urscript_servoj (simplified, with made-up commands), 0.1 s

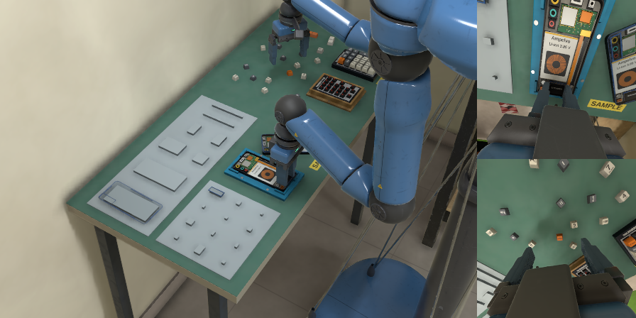R joints 2 26 78 0 -104 28, 589 -235 967, 0 0 -100, -50 -87 0, 94. L joints -12 -15 121 0 -106 17, 332 161 926, 0 0 -100, 7 -100 0, 29. Torso joints 794. Base. Camera -253 1144 2128, 42 -57 -71, -80 -60 0
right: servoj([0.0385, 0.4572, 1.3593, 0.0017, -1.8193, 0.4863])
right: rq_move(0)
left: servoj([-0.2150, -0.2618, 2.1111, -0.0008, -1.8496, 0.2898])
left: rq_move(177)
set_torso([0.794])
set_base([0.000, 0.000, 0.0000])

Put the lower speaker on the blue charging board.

left: servoj([-0.2159, -0.2600, 2.1090, -0.0016, -1.8494, 0.2916])
left: rq_move(136)
set_base([0.000, 0.000, -0.0001])
